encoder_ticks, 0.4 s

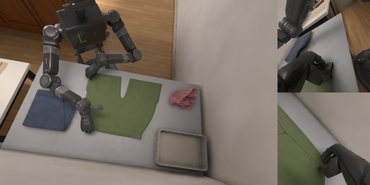R joints 78 27 -58 67 -146 78 -127, 707 -241 17, 1 0 -100, 93 -36 1, 24, tips 15 25 125, 21 64 126, 4 65 125, -12 62 122, -28 64 109. L joints 67 15 -68 119 69 -78 -3, 313 -89 16, 0 0 -100, 10 99 0, 25, tips 14 -25 125, 21 -63 126, 4 -65 125, -12 -62 122, -28 -63 109. Torso joints 186. Base. Camera 921 -112 1039, -27 27 -92, 46 88 12
2936,2358,1387,2808,390,2936,599,24,15,25,125,21,64,126,4,65,125,-12,62,122,-28,64,109,2809,2224,1277,3405,2832,1163,2012,25,14,-25,125,21,-63,126,4,-65,125,-12,-62,122,-28,-63,109,186,0,0,2048

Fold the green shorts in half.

2934,2357,1386,2806,392,2936,597,6,15,35,124,21,53,125,4,56,125,-12,53,122,-27,55,109,2806,2225,1276,3404,2831,1165,2010,7,15,-35,125,21,-54,126,4,-58,125,-12,-54,122,-27,-55,109,186,0,0,2048
